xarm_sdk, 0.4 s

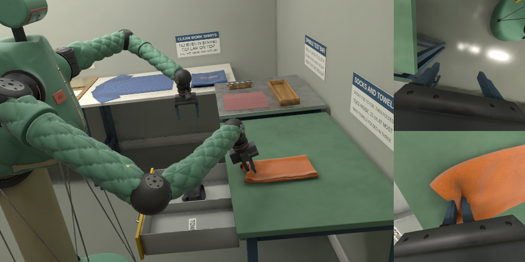R 851 -28 840, 29 1 -96, 96 3 29, 13. L 588 413 933, 0 0 -100, -100 -1 0, 90. Base. Camera 709 -1234 1617, -5 90 -43, 99 0 -11
right.set_servo_cartesian([851.5, -28.0, 839.9, 163.0, -0.2, 91.6])
right.set_gripper_position(98)
left.set_servo_cartesian([588.1, 413.4, 932.8, -179.8, 0.3, -89.5])
left.set_gripper_position(693)
base.move(0.0, 0.0, 0.0)

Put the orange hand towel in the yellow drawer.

right.set_servo_cartesian([852.1, -32.2, 877.0, 163.9, -0.1, 91.6])
right.set_gripper_position(52)
left.set_servo_cartesian([588.5, 413.4, 932.6, -179.9, 0.3, -89.5])
base.move(-0.1, 0.0, 0.0)
